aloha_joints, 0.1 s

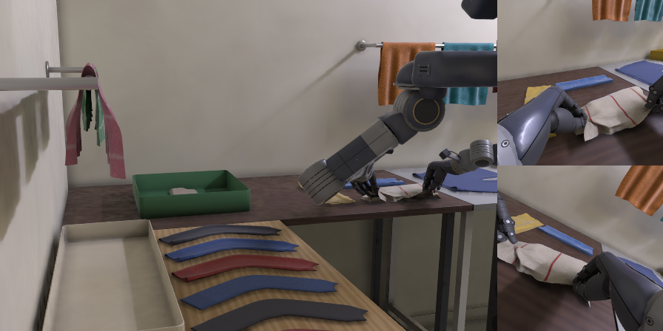R joints 62 49 -114 119 -6 -60 81, 461 -79 37, 32 25 -91, 94 0 33, 0, tips 14 41 125, 21 51 126, 4 49 125, -12 47 122, -27 49 109. L joints 78 52 -112 111 28 -26 62, 479 105 44, 22 -60 -77, -96 0 -27, 0, tips 12 -40 126, 20 -50 125, 3 -50 126, -13 -47 122, -27 -49 109. Torso joints 486. Base. Camera -1135 972 468, 95 -25 -19, -26 -97 0
[1.364, 0.910, -1.950, 1.938, 0.488, -0.446, 1.083, 0.00, 0.012, -0.040, 0.126, 0.020, -0.050, 0.125, 0.003, -0.050, 0.126, -0.013, -0.047, 0.122, -0.027, -0.049, 0.109, 1.076, 0.855, -1.988, 2.078, -0.113, -1.049, 1.410, 0.00, 0.014, 0.041, 0.125, 0.021, 0.051, 0.126, 0.004, 0.049, 0.125, -0.012, 0.047, 0.122, -0.027, 0.049, 0.109, 0.486, 0.000, 0.000, 0.000]

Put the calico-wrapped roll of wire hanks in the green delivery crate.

[1.368, 0.898, -1.955, 1.941, 0.464, -0.462, 1.077, 0.00, 0.017, -0.063, 0.118, 0.020, -0.038, 0.120, 0.004, -0.045, 0.123, -0.013, -0.047, 0.122, -0.027, -0.050, 0.109, 1.084, 0.841, -2.010, 2.060, -0.146, -1.033, 1.419, 0.00, 0.017, 0.061, 0.117, 0.020, 0.039, 0.121, 0.005, 0.045, 0.123, -0.012, 0.047, 0.122, -0.027, 0.049, 0.109, 0.486, 0.000, 0.000, 0.000]
